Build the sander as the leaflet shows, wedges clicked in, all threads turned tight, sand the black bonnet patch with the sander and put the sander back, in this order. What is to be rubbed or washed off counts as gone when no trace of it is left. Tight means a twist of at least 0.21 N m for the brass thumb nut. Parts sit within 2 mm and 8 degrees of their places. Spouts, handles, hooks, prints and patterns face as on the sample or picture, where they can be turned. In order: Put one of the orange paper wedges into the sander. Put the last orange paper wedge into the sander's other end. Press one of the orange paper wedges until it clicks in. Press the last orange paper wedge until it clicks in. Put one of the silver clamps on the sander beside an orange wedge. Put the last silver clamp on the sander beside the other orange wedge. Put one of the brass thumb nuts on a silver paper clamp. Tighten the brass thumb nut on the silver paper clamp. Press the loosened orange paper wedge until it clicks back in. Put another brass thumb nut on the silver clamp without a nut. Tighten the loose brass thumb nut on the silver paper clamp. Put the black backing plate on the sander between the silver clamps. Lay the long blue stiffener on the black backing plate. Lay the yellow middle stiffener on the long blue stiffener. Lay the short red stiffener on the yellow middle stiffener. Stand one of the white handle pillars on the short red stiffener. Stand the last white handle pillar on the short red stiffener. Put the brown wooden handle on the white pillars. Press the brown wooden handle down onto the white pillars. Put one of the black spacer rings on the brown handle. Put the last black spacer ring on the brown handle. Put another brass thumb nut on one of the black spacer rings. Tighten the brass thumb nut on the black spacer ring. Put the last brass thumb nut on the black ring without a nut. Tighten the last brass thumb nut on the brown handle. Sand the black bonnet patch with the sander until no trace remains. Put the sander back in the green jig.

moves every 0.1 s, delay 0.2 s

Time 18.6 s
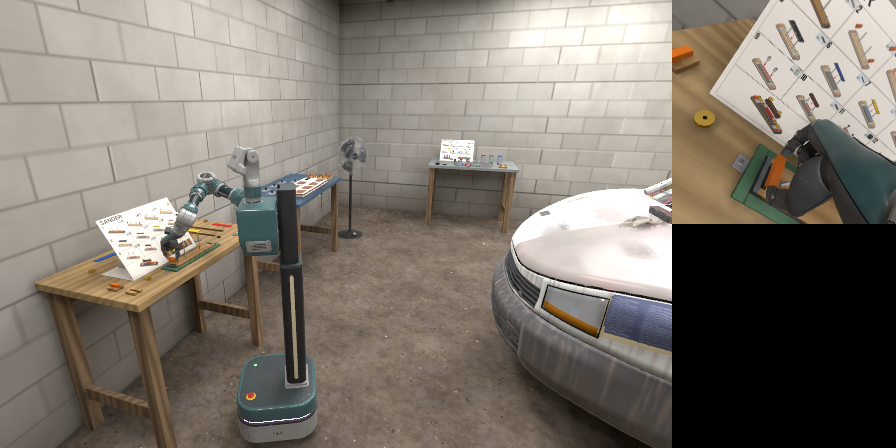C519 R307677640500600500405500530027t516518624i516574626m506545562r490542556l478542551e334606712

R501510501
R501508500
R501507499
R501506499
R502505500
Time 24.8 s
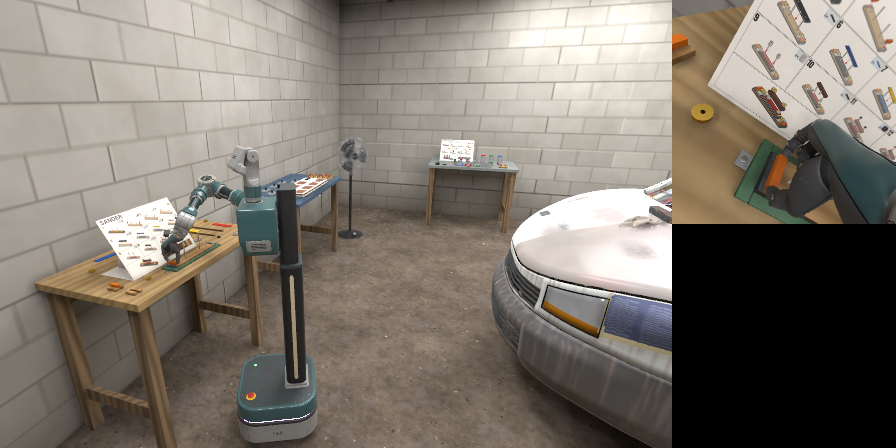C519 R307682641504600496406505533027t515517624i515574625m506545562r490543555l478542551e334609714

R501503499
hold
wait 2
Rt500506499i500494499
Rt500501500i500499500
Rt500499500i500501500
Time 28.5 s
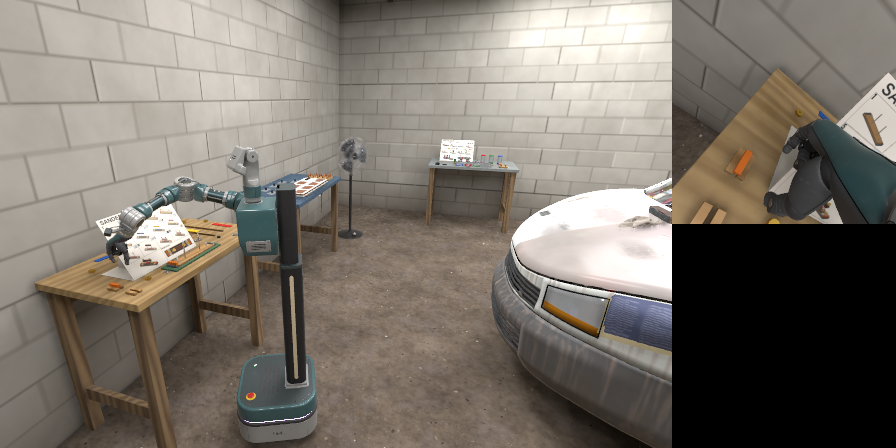C519 R272663596501600500405501532038t515511624i515583625m506544574r490540566l478539559e323603667

R496525492
R499518497
hold
R501501500
hold
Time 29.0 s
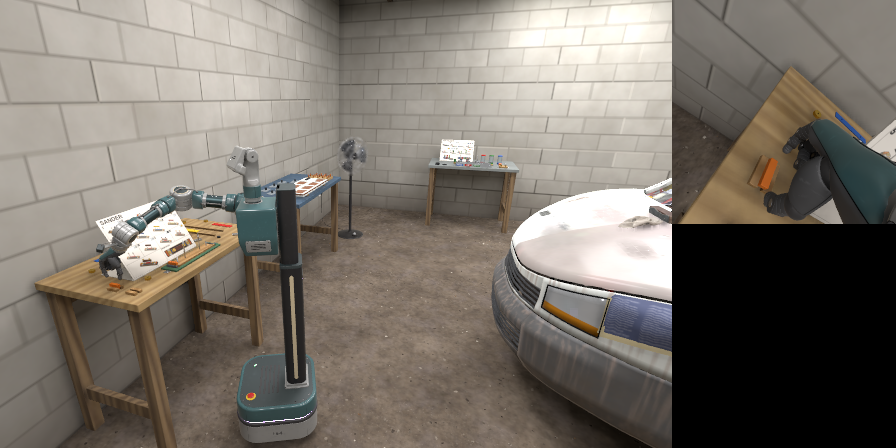C519 R268676590501600500405501532038t515511624i515583625m506544574r490540566l478539559e322611658

hold
R500506501500499501500
R499512503
R499516503
R500513502
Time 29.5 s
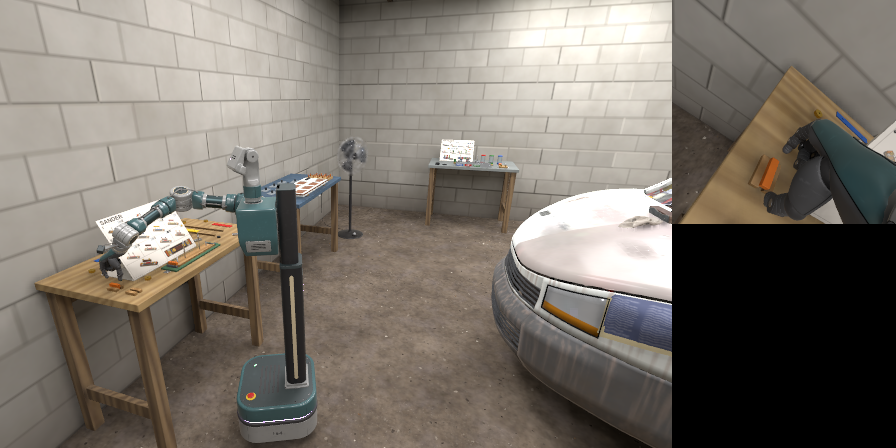C519 R267677590500600500405500532038t515511624i515583625m506544574r490540566l478539559e322612659

R501511500
R501509500e500503497
hold
hold
hold
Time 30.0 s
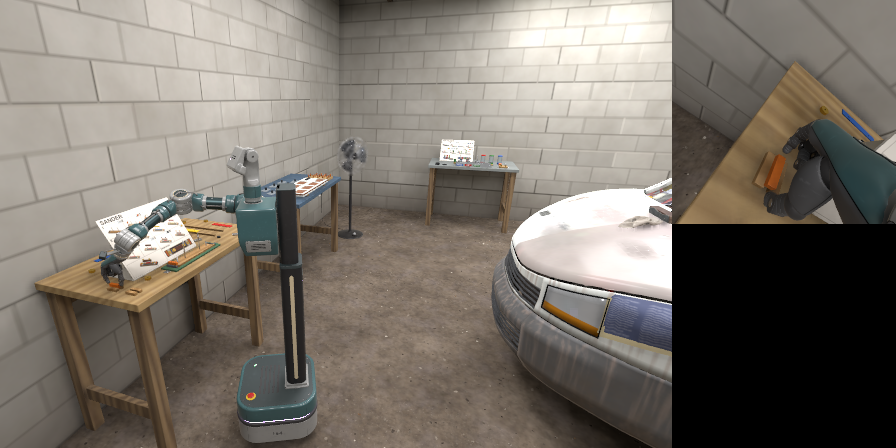C519 R267684591500600500405500531038t515511624i515583625m506544574r490540566l478539559e322615659

hold
Rt500505500i500495500
hold
Rt500505500i500495500
Rt500504500i500495500
Rt500503500i500495500
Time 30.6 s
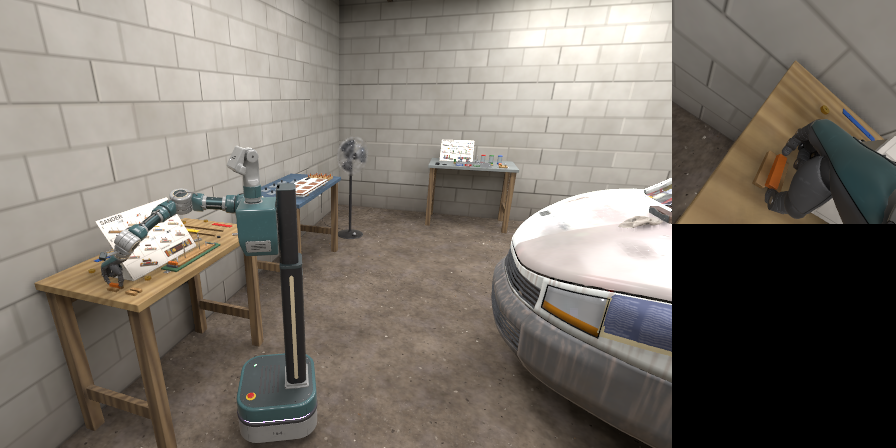C519 R267684591500600500405500531031t515515624i515578625m506544574r490540566l478539559e322615659

Rt500503500i500495500
Ri500498500
Rt501507499i501494499m500500498r500500498l501501498
Rt501512498i501490498m500500497r500500497
Rm500500497r500500497l501500497
Rt500512498i501488498m500500497r500500497l500500498
Rm500500497r500500497l500500498
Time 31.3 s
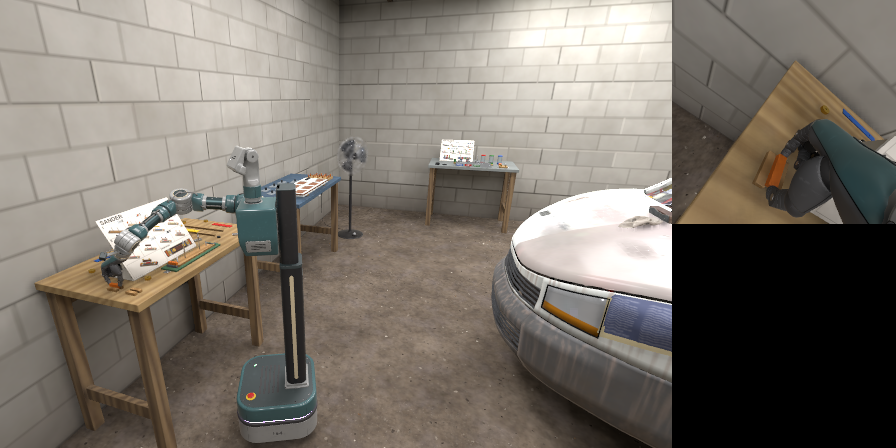C519 R267684591500600500405500531026t515518624i515574625m506544572r490540564l479540557e322615659

Rm500500497r500500497l500500498
hold
Rt501511499m500500497r500501497l500501498
R501498500
R501489500500499500500m500500497r500501498l500501498
R501479499500498500500
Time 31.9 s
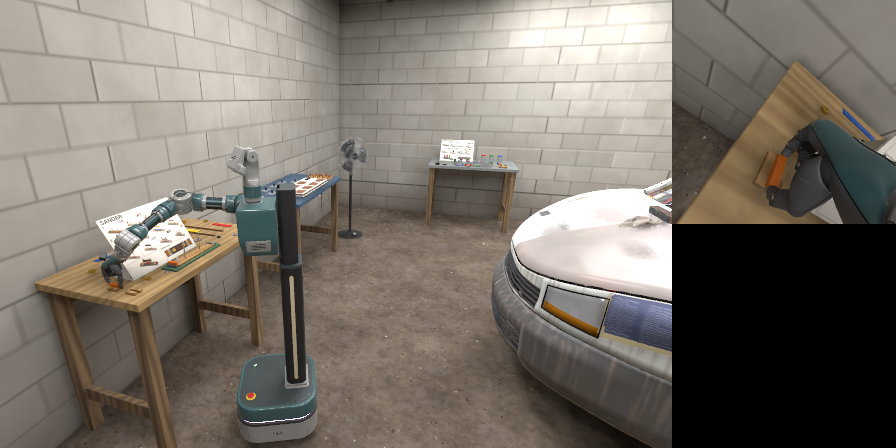C519 R267684591500600500405500531026t515518624i515574625m506544567r490540559l479540554e322615659

R502470499500497500500t501512498i501489498m500501498r500501498l500501498
R504467498500496500500
R511464492500494500500
R519463484500493500500m500500499r499502499e505478497
R528463475500492500500
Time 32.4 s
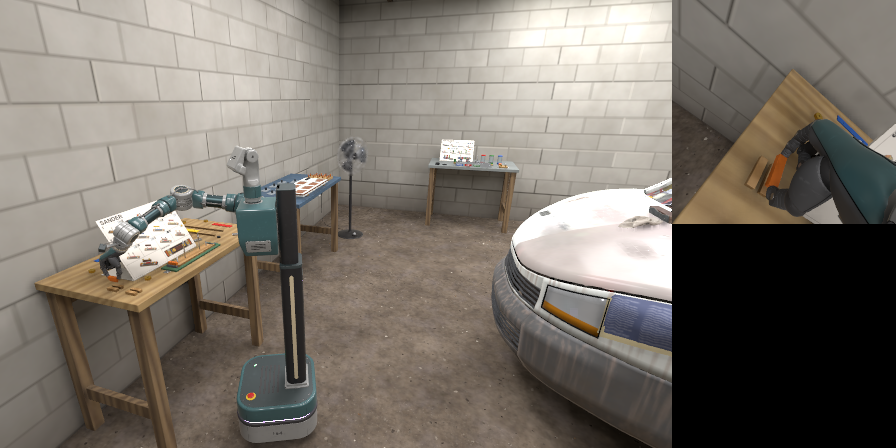C519 R267674591500600500404500528026t515518624i515574625m506545563r490542556l478541551e322610661

R534465473500491501500
R540472487500491500500
R543479508500491500500
R541488529500491500500e503484541
R539495542500491500500e504487551
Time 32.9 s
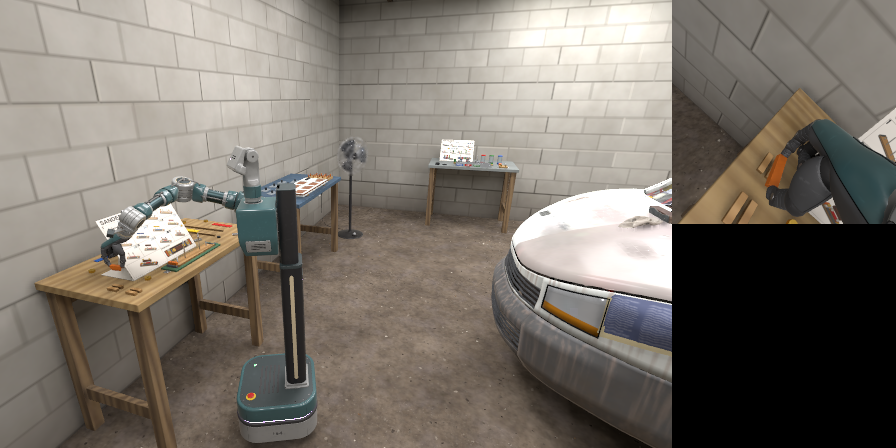C519 R281657581499600500401499514026t515518624i515574625m506545563r490543556l478542551e325599660

R537500548500491499500e506492555
R537501549501491499500
R535501546501492499500
R533500542500492500500
R527501533500494500500
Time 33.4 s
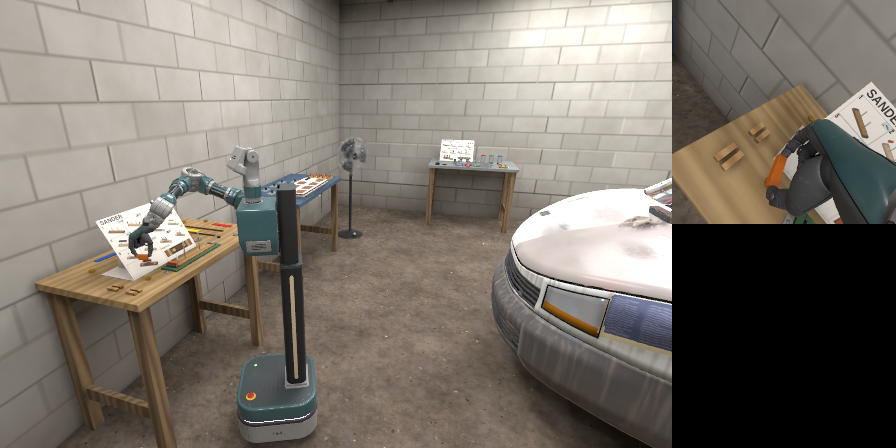C519 R300654600499600499400499498026t515518624i515574625m506545563r490543556l478542551e327594684

R520501524501495499500
R510500511
R504500503
R501500499500500500500
hold
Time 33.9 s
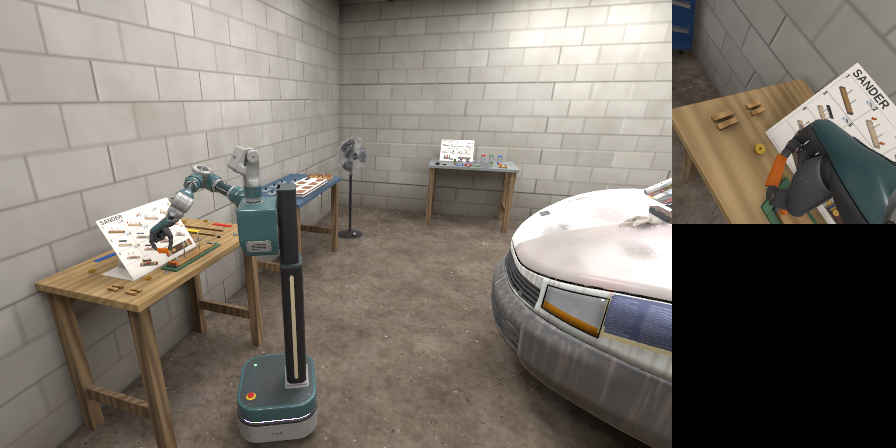C519 R312654615499600500401499488026t515518624i515574625m506545563r490543556l478542551e332594701

hold
B500497496
B498489486
B496478471
B492467455
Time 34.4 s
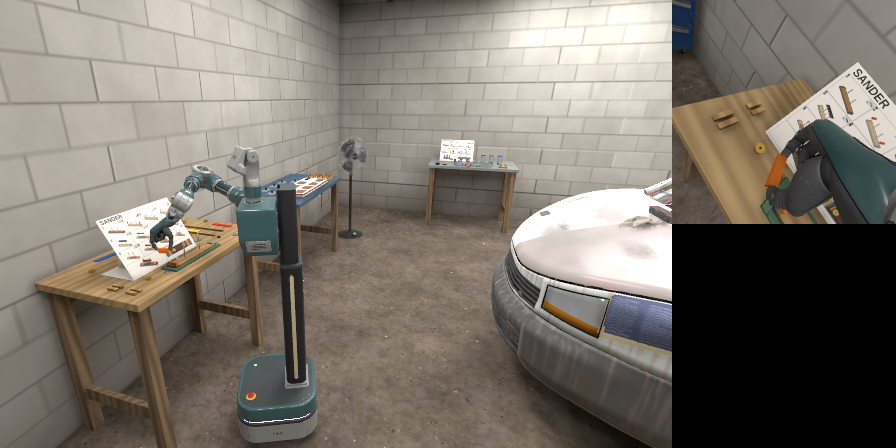C519 R312654616500600500401499488026t515518624i515574625m506545563r490543556l478542551e332594701

B490458443
B488451434
B487448429
B486447428
B487450431
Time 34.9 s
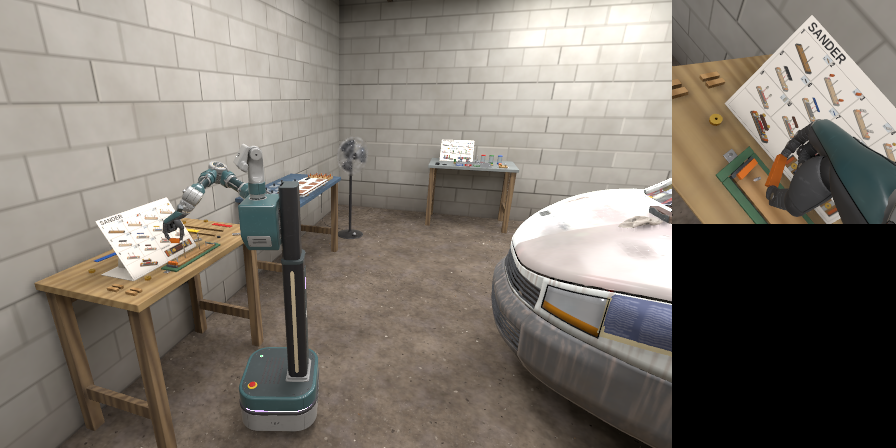C519 R313654650500600500400500504026t515518624i515574625m506545563r490543556l478542551e347594732

B489455438
B491463448
B493473462
B496484477
hold
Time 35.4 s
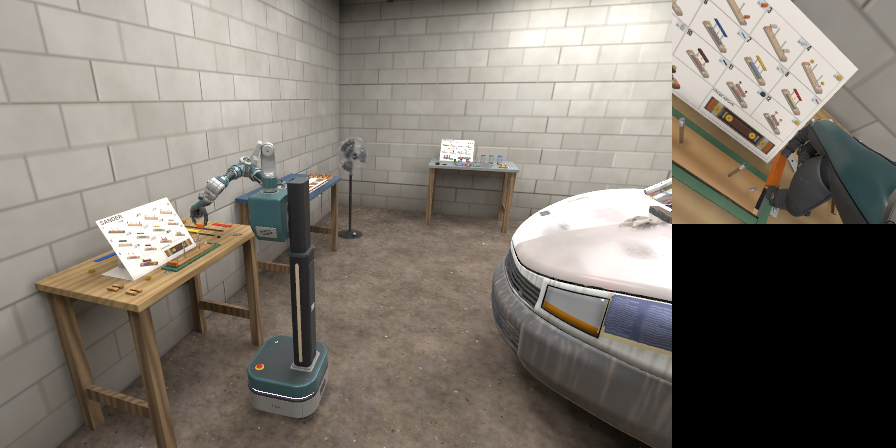C519 R325654700499600500404499527026t515518624i515574625m506545563r490543556l478542551e376594771

hold
R500500499
hold
hold
hold
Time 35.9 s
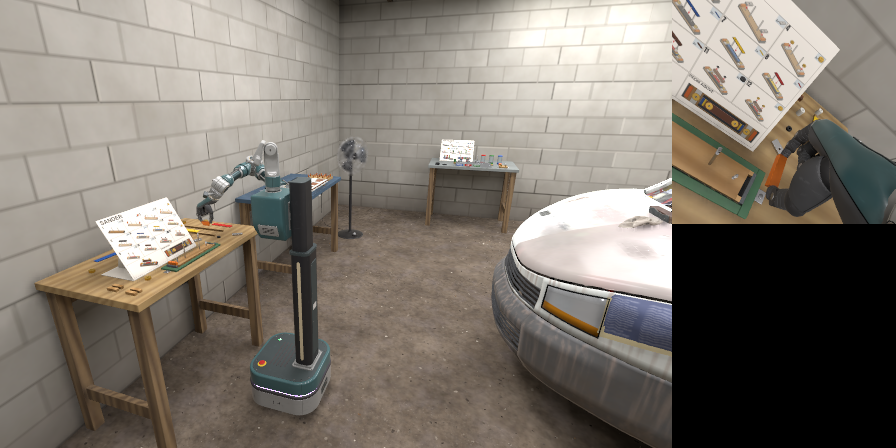C519 R328655707500600500405500530026t515518624i515574625m506545563r490543556l478542551e382594776

hold
hold
R501510498
R501521498
R501530497
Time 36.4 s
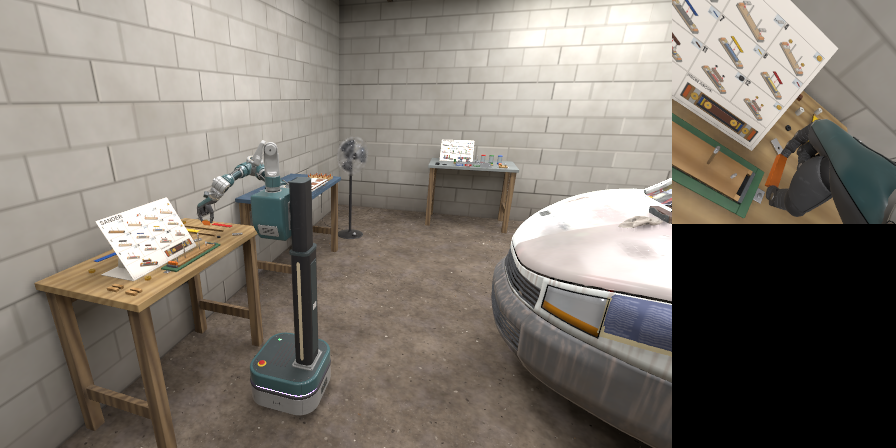C519 R328654708499600500405499530026t515518624i515574625m506545563r490543556l478542551e382594777

R501532497
R501534497
R501533497500501500500e491516497
R501529497
R501522497
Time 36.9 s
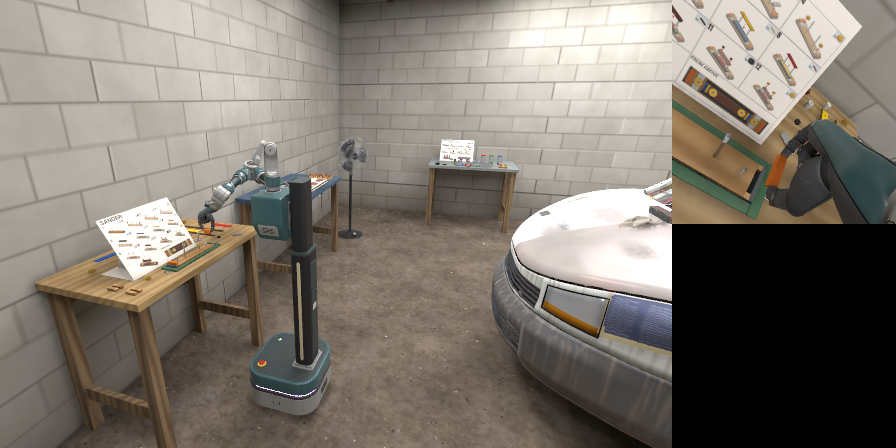C519 R328668707500600500405500530026t515518624i515574625m506545563r490543556l478542551e378602777

R501513498
hold
hold
hold
hold
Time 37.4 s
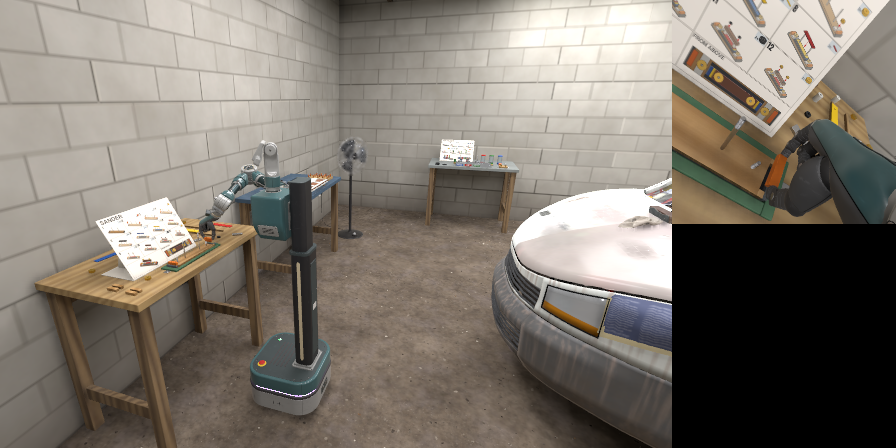C519 R328678706500600500405500531026t515518624i515574625m506545563r490543556l478542551e376607775

hold
R500499498
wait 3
R502504499499500499500
R503508500
R503509500
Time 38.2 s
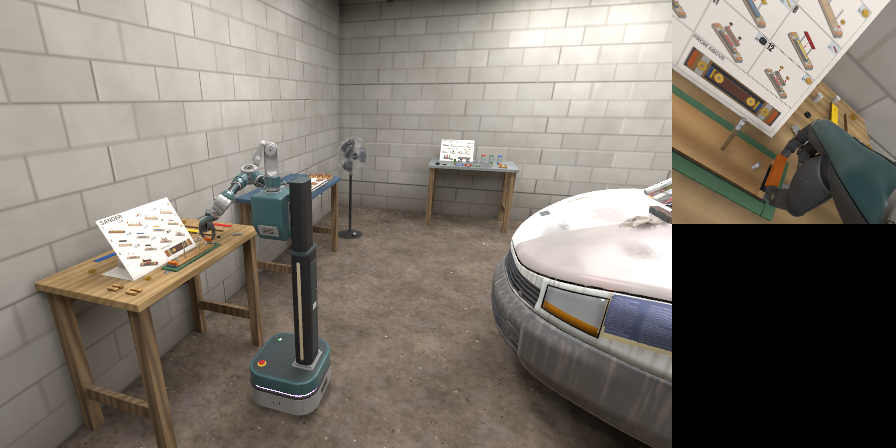C519 R328678706500600500405500531026t515518624i515574625m506545563r490543556l478542551e375607775

R502507499499500500500
R501507499
R501507499
R500504499
hold
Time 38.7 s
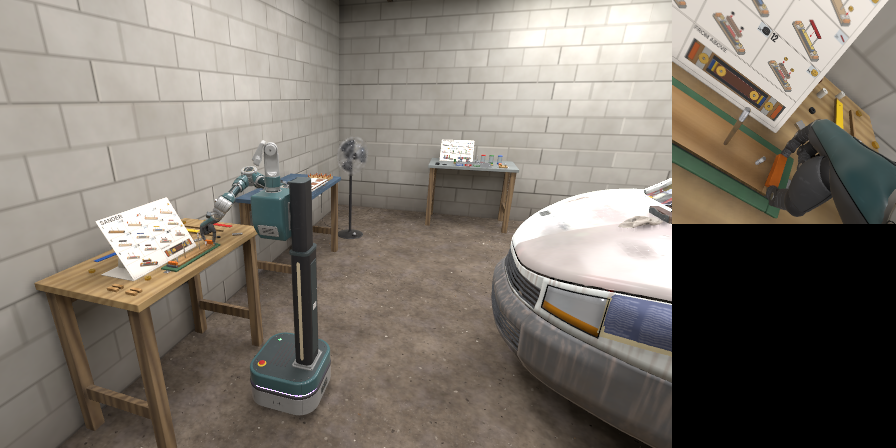C519 R329682706501600498405501531026t515518624i515574625m506545563r490543556l478542551e376609776

hold
hold
R501501499
R501503499
hold
hold
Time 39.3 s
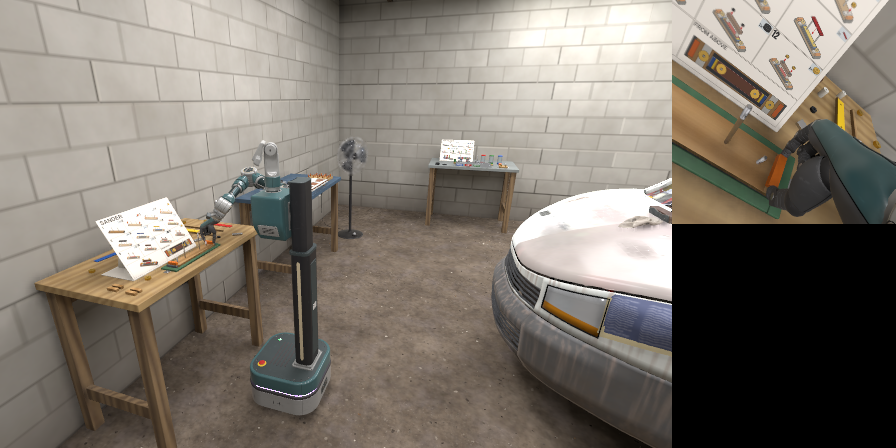C519 R329683706501600498405501531026t515518624i515574625m506545563r490543556l478542551e375610776

Rt500509499i501492499
Rt500503500i500497500
Rt500499500i500501500
Rt500499500i500501500
Rt500498500i500502500
Rt500498500i500502500
Rt500495500i500505500m500500502r500499501l500499501
Rt500497500m500499506r500499502
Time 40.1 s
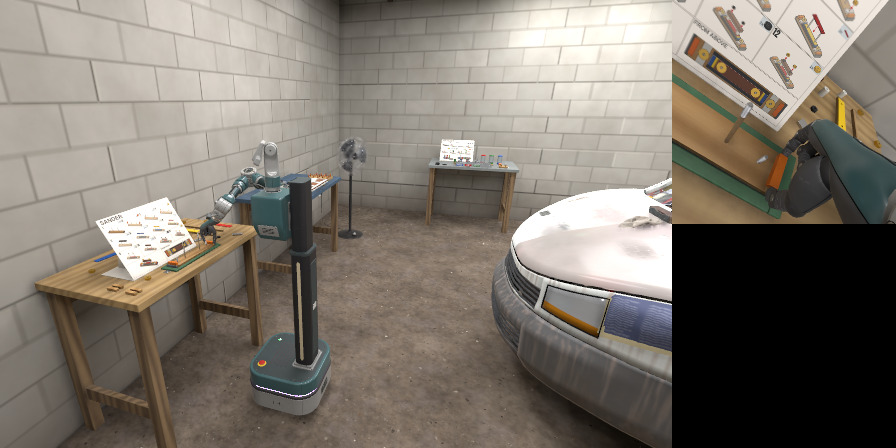C519 R329683706501600498405501531030t515515624i515576625m506545563r490543556l478542551e375611776

Rm500498507r500498506l501498505
Rm500499507r500499504l501499504
Rm500500505r500499506
Rm500501504r500499505l500500502
R500498498
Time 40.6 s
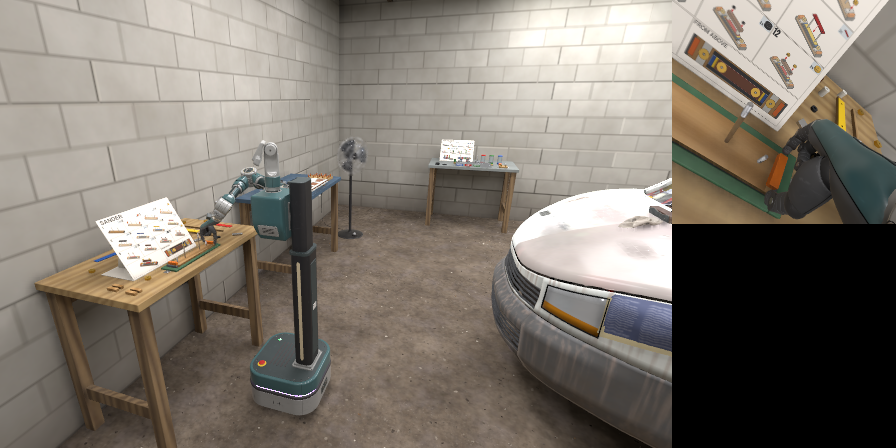C519 R329683706501600498405501531035t515512624i515581625m506543571r490541561l478540555e375611776

R500491498l500500502
R500483499r500500501e504487501
R501479499l501500502
R501481499
R501489499
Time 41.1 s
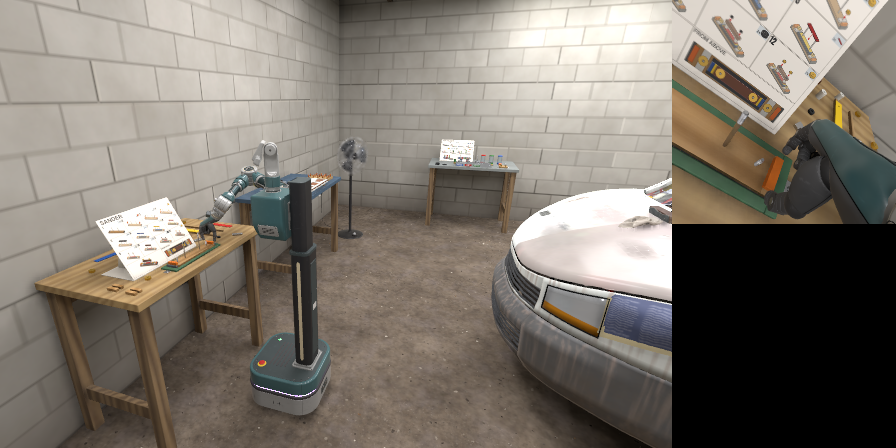C519 R329679706501600498405501531035t515512624i515581625m506544574r490540566l478540558e376609776

R500495499
hold
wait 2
R501500499t505502501i500504500m500500501
Rt530518499i502519498m499499515r500499505l500500501
Rt550541486i505540489m498529546r498509535l500499514
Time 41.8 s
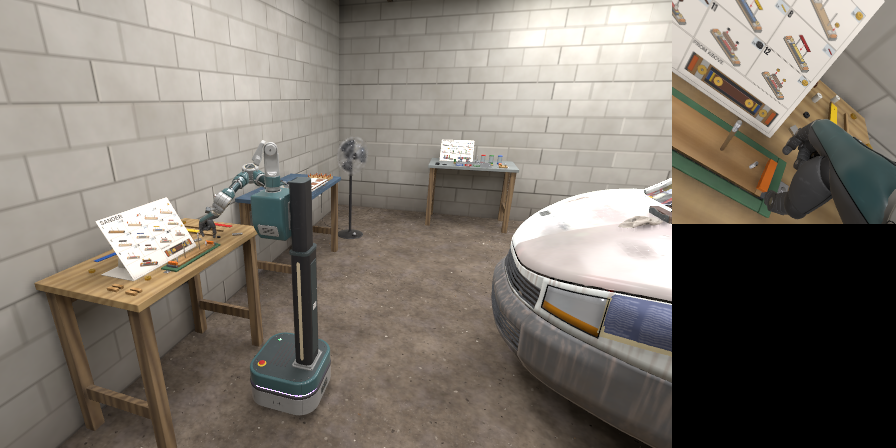C519 R329675706501600498405501531035t515512624i515581625m506544574r490540566l479540559e377605776

Rt547561468i509547480m497581543r494552553l492520540
Rt517567456i509538478m499601511r492596528l481562537
Rt489553463i507522483m500573484r494586498l480578511
Rt486528479i504510490r499547482l486557487
Rt494508494i500500499m501506495r501513491l496521487
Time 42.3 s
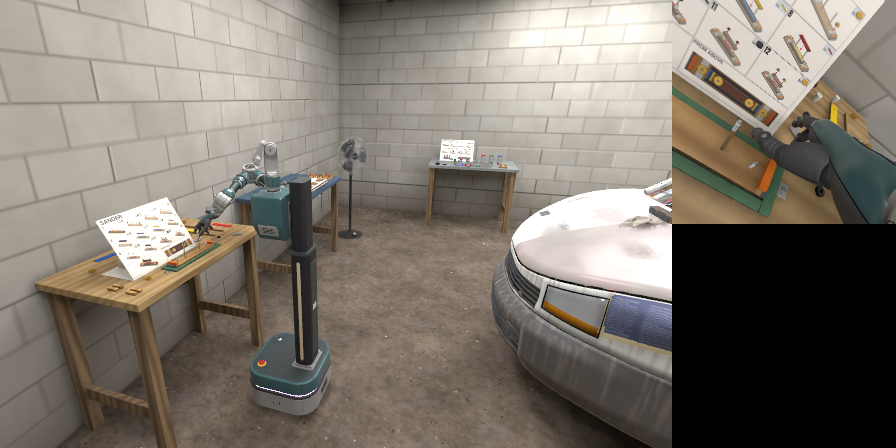C519 R329675706501600498405501531037t573574595i523633607m503619624r484592621l471562601e377605776

Rt499493506i494478518m500480512r501494504
Rt493479513i490446530m499433516r502457517l503479512
Rt482466512i493419522m501405483r505415497l512443510
Rt470458501i497434508m502425456r507417460l519427479
Rt472465493i500464498m503467458r505452451l515448458
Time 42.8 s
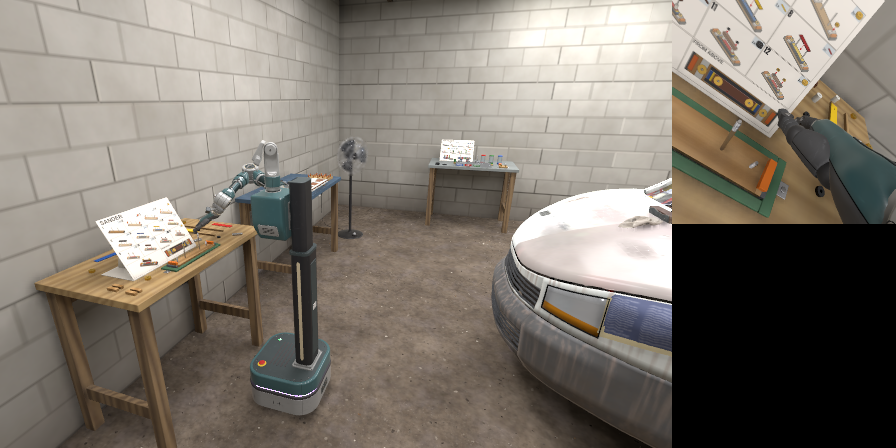C519 R329675706501600498405501531010t557593584i520618618m504618623r483623614l458612594e377605776

Rt481477494r502488470l510482464
Ri500496499m500498493
Rt496498497i501494498m500500495r500500494l500500495
R501500499501502502500t498498497l500500498
R502501499502505504500t499499498
